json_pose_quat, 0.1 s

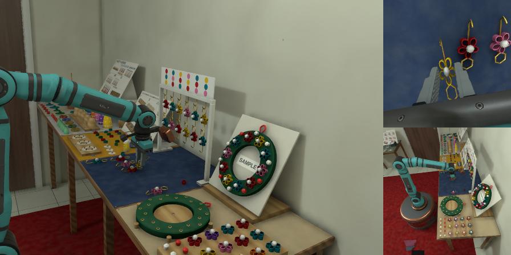R 644 77 66, 4 18 -98, -14 97 18, 26. Base. Camera 91 -1139 601, 54 80 -26, 84 -54 6
{"arm": {"position": [0.644, 0.077, 0.066], "rotation": [0.024, -0.070, 0.993, 0.091], "gripper": 0.026}, "base": [0.000, 0.000, 0.000]}

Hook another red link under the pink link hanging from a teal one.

{"arm": {"position": [0.657, 0.093, 0.077], "rotation": [0.115, -0.081, 0.982, 0.127], "gripper": 0.022}}
